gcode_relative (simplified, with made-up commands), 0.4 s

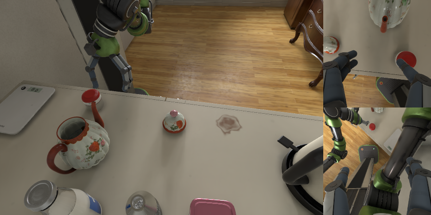R 257 -219 1400, 5 0 -100, 5 -100 0, 126, tips 0 -75 146, 12 74 147, -12 74 147. L 503 -111 972, 34 -23 -91, -70 -71 -8, 90, tips 0 54 145, 12 -53 147, -12 -53 146. Camera 946 -169 1327, -58 30 -76, 52 85 -7

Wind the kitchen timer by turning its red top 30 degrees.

T2 G91 G1 X-50.6 Y-40.3 Z-13.1 A0.5 B4.4 C-2.4 S90.5
